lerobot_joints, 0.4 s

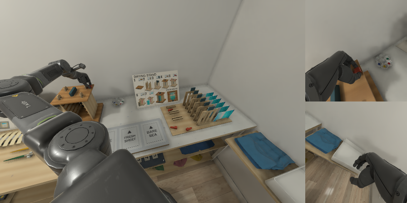R joints 110 66 -112 128 -123 86 -82, 414 -309 266, 0 0 -100, 83 -56 0, 34, tips 14 22 125, 23 71 125, 6 71 126, -10 40 66, -21 39 60. L joints 80 112 -90 57 110 -48 -1, 161 851 255, 14 -11 -98, -57 -82 2, 5, tips 15 -33 124, 16 -61 125, 6 -45 63, -10 -43 56, -22 -42 51. Torso joints 396. Base. Head 46 42. Camera 47 62 675, 52 53 -67, 72 -70 0
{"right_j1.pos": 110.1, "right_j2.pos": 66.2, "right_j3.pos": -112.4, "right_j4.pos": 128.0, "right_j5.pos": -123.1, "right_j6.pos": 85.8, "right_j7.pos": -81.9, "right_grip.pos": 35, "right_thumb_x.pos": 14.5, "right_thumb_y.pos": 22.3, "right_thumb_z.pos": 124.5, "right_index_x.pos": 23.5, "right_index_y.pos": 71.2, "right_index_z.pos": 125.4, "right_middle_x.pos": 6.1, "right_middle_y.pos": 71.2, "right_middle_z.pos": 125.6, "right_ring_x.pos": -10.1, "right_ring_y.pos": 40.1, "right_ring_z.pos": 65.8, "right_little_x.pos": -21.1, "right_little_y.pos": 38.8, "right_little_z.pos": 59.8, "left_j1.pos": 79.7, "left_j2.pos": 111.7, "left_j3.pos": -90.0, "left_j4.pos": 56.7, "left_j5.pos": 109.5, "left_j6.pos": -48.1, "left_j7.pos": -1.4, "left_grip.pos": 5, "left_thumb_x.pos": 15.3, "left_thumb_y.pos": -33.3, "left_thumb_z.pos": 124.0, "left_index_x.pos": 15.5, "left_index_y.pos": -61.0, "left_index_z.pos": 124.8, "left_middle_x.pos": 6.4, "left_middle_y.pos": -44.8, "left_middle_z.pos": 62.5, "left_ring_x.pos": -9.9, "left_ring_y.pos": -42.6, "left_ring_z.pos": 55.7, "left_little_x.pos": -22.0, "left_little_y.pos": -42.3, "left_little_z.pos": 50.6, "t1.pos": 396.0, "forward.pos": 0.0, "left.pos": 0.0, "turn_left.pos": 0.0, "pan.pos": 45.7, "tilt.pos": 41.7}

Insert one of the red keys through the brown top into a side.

{"right_j1.pos": 110.1, "right_j2.pos": 66.1, "right_j3.pos": -112.4, "right_j4.pos": 128.1, "right_j5.pos": -123.1, "right_j6.pos": 85.8, "right_j7.pos": -81.9, "right_grip.pos": 36, "right_thumb_x.pos": 14.6, "right_thumb_y.pos": 22.3, "right_thumb_z.pos": 124.6, "right_index_x.pos": 23.4, "right_index_y.pos": 71.1, "right_index_z.pos": 125.4, "right_middle_x.pos": 5.6, "right_middle_y.pos": 71.6, "right_middle_z.pos": 125.6, "right_ring_x.pos": -10.1, "right_ring_y.pos": 40.2, "right_ring_z.pos": 65.5, "right_little_x.pos": -20.9, "right_little_y.pos": 39.2, "right_little_z.pos": 59.7, "left_j1.pos": 80.4, "left_j2.pos": 111.8, "left_j3.pos": -90.3, "left_j4.pos": 55.3, "left_j5.pos": 110.3, "left_j6.pos": -48.8, "left_j7.pos": -3.3, "left_grip.pos": 0, "left_thumb_x.pos": 16.2, "left_thumb_y.pos": -46.8, "left_thumb_z.pos": 119.8, "left_index_x.pos": 17.4, "left_index_y.pos": -48.1, "left_index_z.pos": 120.4, "left_middle_x.pos": 6.4, "left_middle_y.pos": -44.8, "left_middle_z.pos": 62.4, "left_ring_x.pos": -10.1, "left_ring_y.pos": -42.8, "left_ring_z.pos": 55.5, "left_little_x.pos": -21.7, "left_little_y.pos": -42.3, "left_little_z.pos": 50.5, "t1.pos": 396.0, "forward.pos": -0.1, "left.pos": 0.1, "turn_left.pos": 0.0, "pan.pos": 45.6, "tilt.pos": 41.7}
